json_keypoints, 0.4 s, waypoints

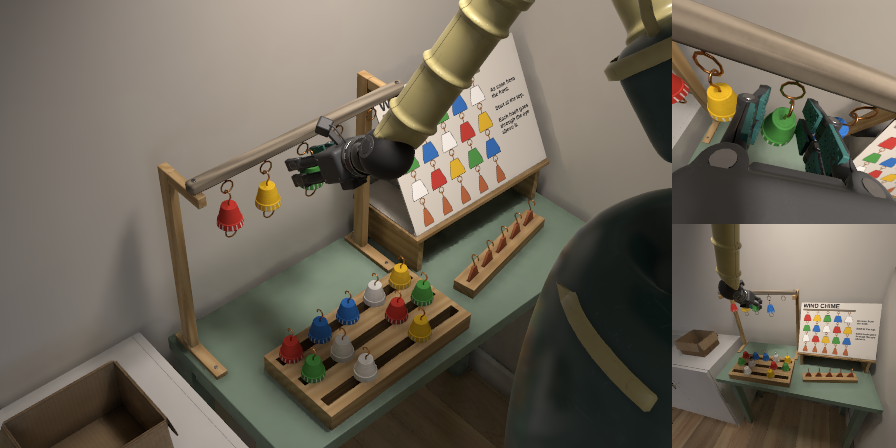R 804 -6 400, 81 12 -58, 15 -99 0, 45. Camera -308 685 1403, 63 -42 -66, -55 -83 1
{"arm": {"points": [706.5, -20.9, 469.4, 798.9, 25.5, 400.4, 808.3, -38.4, 400.3]}}

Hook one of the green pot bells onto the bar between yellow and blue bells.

{"arm": {"points": [725.9, -17.3, 467.5, 818.6, 24.2, 397.7, 826.7, -30.9, 398.0]}}
